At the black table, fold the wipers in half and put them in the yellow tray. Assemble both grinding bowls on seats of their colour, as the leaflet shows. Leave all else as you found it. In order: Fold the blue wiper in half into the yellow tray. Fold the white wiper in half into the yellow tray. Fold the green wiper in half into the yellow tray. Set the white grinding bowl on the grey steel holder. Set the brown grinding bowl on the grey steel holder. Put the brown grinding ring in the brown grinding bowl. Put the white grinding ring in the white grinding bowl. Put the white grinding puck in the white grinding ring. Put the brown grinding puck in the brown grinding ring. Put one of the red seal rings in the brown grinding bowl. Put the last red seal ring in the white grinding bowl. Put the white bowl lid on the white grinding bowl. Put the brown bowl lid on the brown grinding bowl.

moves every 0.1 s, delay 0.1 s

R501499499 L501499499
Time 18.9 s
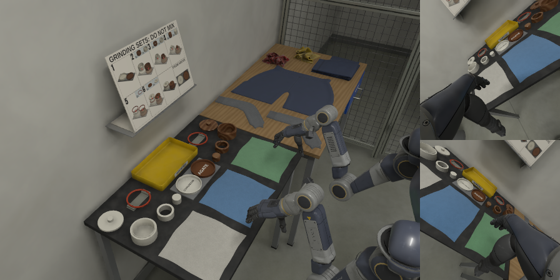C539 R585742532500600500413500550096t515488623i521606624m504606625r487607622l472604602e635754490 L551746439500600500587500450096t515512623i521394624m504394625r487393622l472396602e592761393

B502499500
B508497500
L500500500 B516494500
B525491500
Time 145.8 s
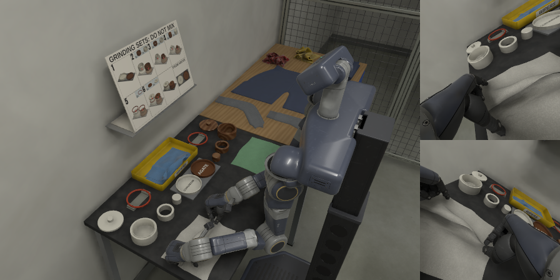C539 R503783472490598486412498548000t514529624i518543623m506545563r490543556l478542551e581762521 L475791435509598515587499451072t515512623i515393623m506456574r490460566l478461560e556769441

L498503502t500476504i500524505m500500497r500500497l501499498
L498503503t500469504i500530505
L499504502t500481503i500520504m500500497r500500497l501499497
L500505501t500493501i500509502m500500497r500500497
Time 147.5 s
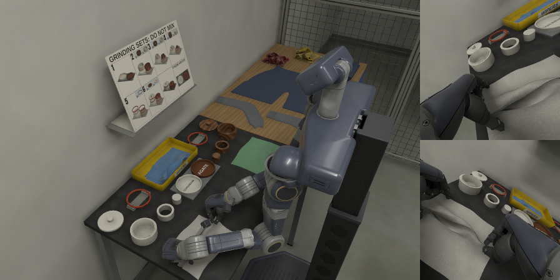C539 R503783472490598486412499548000t514529624i518543623m506545563r490543556l478542551e580762521 L472791436509598515587500451061t515505625i515402626m507457571r491459563l479460557e554769440

L502494500t500504499
L502495500500500501500r500500502
L502496500
hold
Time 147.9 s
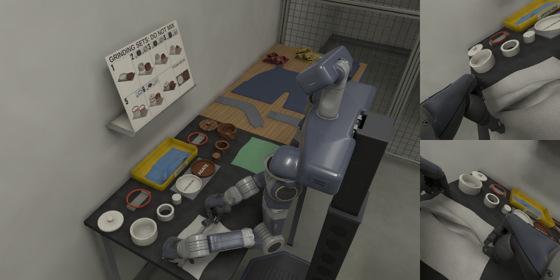C539 R503783472490598486412498548000t514529624i518543623m506545563r490543556l478542551e581762521 L473788436508598515587501451066t515509624i515399625m507457574r490459565l479460559e554768440

hold
L501499500
hold
Lt500497500i500501500
Lt500488500i500510500
L501499500t500487500i500510500
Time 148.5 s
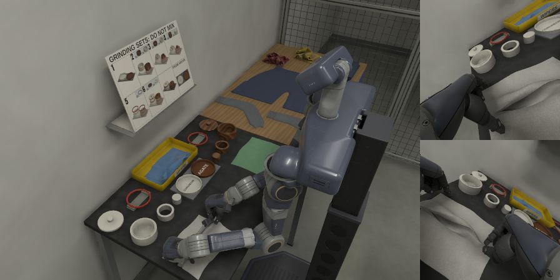C539 R503783472490598486412498548000t514529624i518543623m506545563r490543556l478542551e581762521 L473788436508598515587501451065t515508624i515400626m507457574r490460566l479460559e554768440

Lt500489500i500508499
L502499499t500489500i500509499
Lt500494500i500504500
L502498500t500495500i500505500
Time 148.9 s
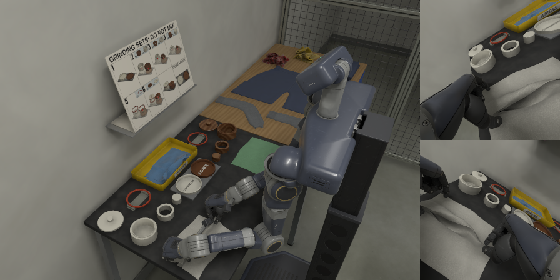C539 R503783472490598486412498548000t514529624i518543623m506545563r490543556l478542551e581762521 L473788435508598515587501451043t515493624i515413625m507457574r490460566l479460559e554768440

L502498500t500495500i500506500
Lt500499500i500501500
L502499500t500493500i500508500m500500499r500500499
L502499500t500501500i500499500m500499500r500501500
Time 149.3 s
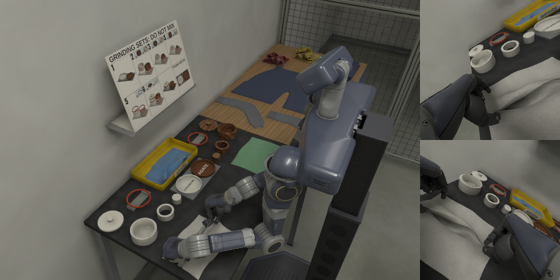C539 R503783472490598486412498548000t514529624i518543623m506545563r490543556l478542551e581762521 L473788435508598515587501451034t515487624i515419625m507457574r490460566l479460559e554768440

Li500499500
L502498499m500500501
hold
L501499500500500501500r500499500
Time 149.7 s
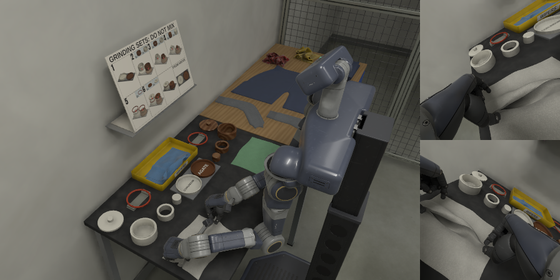C539 R503783472490598486412498548000t514529624i518543623m506545563r490543556l478542551e581762521 L473787435508598515587501451034t515487624i515419626m507456574r490460566l479460559e554768440

L501499500
hold
hold
L501501501
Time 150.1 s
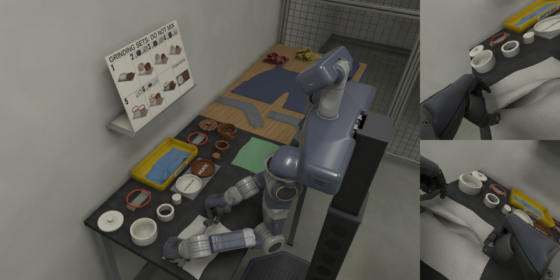C539 R503783472490598486412498548000t514529624i518543623m506545563r490543556l478542551e581762521 L473787435507599515587501451035t515488624i515419626m507456575r490460566l479460559e554768440

L502502501
L502503501
L501503500
L501504500501500500500
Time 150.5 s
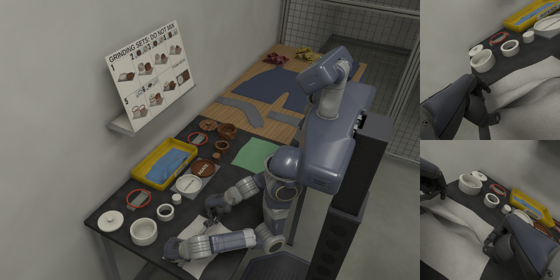C539 R503783472490598486412498548000t514529624i518543623m506545563r490543556l478542551e581762521 L474788435507599515587501451035t515488624i515419626m507456575r490460566l479460559e555769440

L501504501
L501502501
L502501501
hold
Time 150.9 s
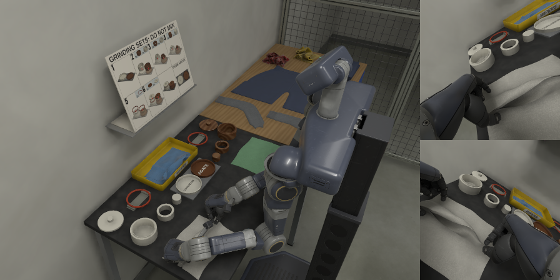C539 R503783472490598486412498548000t514529624i518543623m506545563r490543556l478542551e581762521 L473790435507598516587502451035t515488624i515419626m507456575r490460566l479460559e555769440

hold
L501499500
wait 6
L501501501
L501503501
L502504501
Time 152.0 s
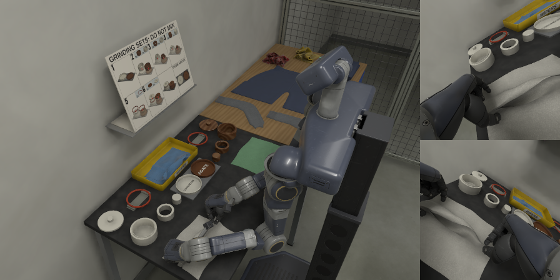C539 R503783472490598486412498548000t514529624i518543623m506545563r490543556l478542551e581762521 L474790435507598516587502451035t515488624i515419626m507456575r490460566l479460559e556769440

L502505501
hold
hold
hold
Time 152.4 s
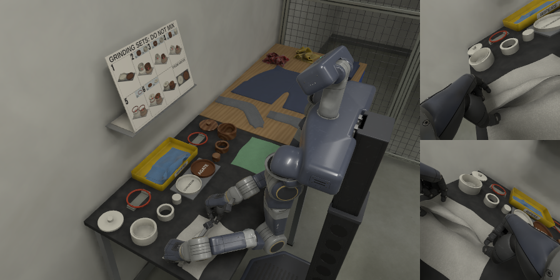C539 R503783472490598486412498548000t514529624i518543623m506545563r490543556l478542551e581762521 L474791435507598516587501451035t515488624i515419626m507456575r490460566l479460559e556768440

hold
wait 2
Lt500506501i500494500
L502504500t501516500i500485500
Lt501527498i500479499
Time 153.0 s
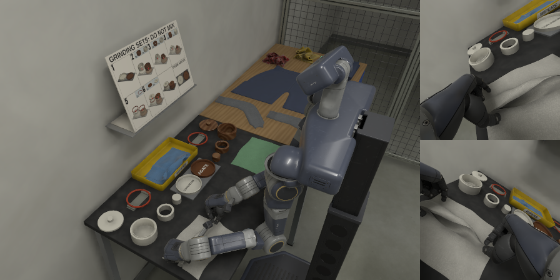C539 R503783472490598486412498548000t514529624i518543623m506545563r490543556l478542551e580762521 L473791435507598516587501451038t515489625i515415626m507456575r490460566l479460559e556769440

Lt501531494i500483498
Ri506473482 Lt500529492
Lt500517493
L502502500t500503499i500499499
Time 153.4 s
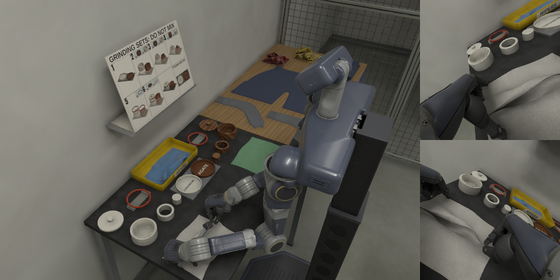C539 R503783472490598486412498548000t514529624i518543623m506545563r490543556l478542551e580762521 L474792435508598516587501451079t516520619i515395624m507456575r490460566l479460559e556769441

L501503501t499493504
L501504501t499490505i500499500
L502505501
Lt499490503
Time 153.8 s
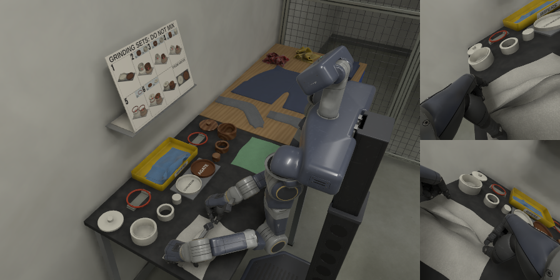C539 R503783472490598486412498548000t514529624i518543623m506545563r490543556l478542551e581762521 L474792435507598516587502451079t516520620i515395624m507456575r490460566l479460559e557768441

Lt499490504
Lt499489504
Lt499488504
Lt499487504
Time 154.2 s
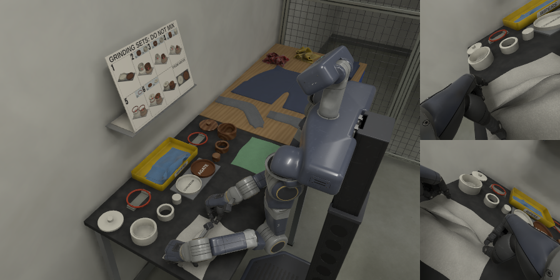C539 R504783472490598486412498548000t514529624i518543623m506545563r490543556l478542551e580762521 L474792435507598516587501451078t515518621i515393623m507456575r490460566l479460559e557768440

L501504501t499486504
L501504501t499485504
L501504501t499485505i500502501
L502504501t499484505
L502504500t499483505i500503501
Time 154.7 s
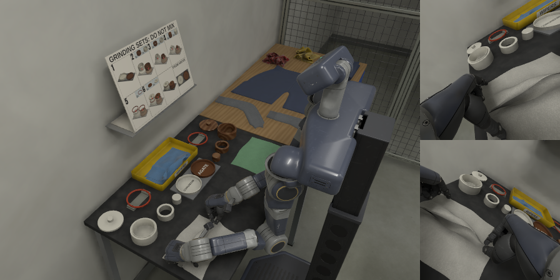C539 R504783472490598486412498548000t514529624i518543623m506545563r490543556l478542551e580762521 L474792435508598516587501451077t515517621i515392623m507456575r490460566l479460559e557769440

Li500504501
L502505500t500484504
L502505500t500484505
L502505500t500483504
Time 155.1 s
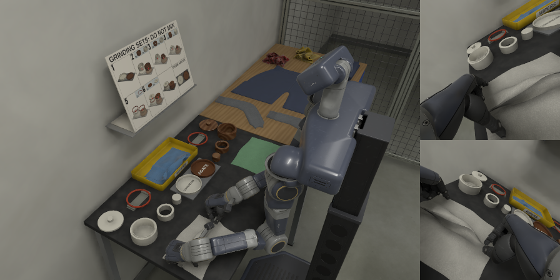C539 R503783472490598486412498548000t514529624i518543623m506545563r490543556l478542551e580762521 L475792435508598516587501451073t515514622i515395624m507456575r490460566l479460559e557769441

L502505500
L503504500
L503504500t499485504
L502505500i499499500
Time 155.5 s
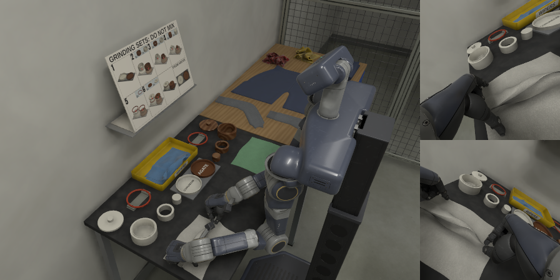C539 R503783472490598486412498548000t514529624i518543623m506545563r490543556l478542551e580762521 L475791435508598516587501451069t515511622i515396624m507456575r490460566l479460559e557769441

L502505500t499489503
L503504500t499492502i500498499
Lt498497501
L502504500t498501500
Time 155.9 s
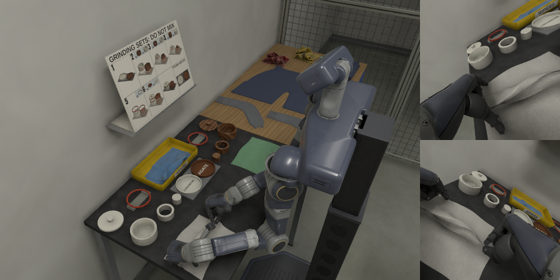C539 R503783472490598486412498548000t514529624i518543623m506545563r490543556l478542551e580762521 L476791434508598516587501451068t515508623i515394624m507456575r490460566l479460559e557769441

L502504499t498506498
L503504499t498507497
hold
Lt498506498
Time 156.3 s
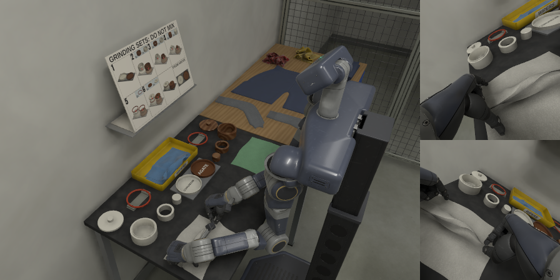C539 R503783472490598486413499548000t514529624i518543623m506545563r490543556l478542551e580762521 L476792434508598516587501451070t515511622i515394623m507456575r490460566l479460559e558769441

Li500501500
hold
hold
hold
Li500502501
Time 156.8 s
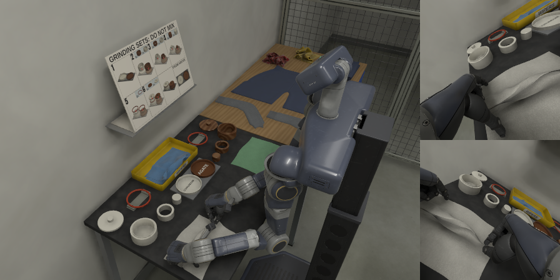C539 R503783472490598486412498548000t514529624i518543623m506545563r490543556l478542551e580762521 L476792434508598516587501451072t515513622i515394623m507456575r490460566l479460559e558769441

Lt498503498i500504501
Li500506502
Li500507502
Lt498504498i501507502
Li501508502
Li501509503
Lt498503499i500509503
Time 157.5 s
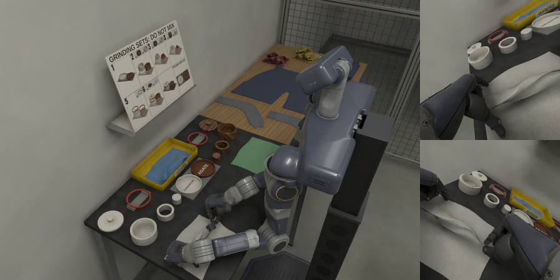C539 R503783472490598486412498548000t514529624i518543623m506545563r490543556l478542551e580762521 L476792434507598516587502451072t515514621i516398624m507456575r490460566l479460559e558769441

Li500510502
Lt498501500
hold
hold
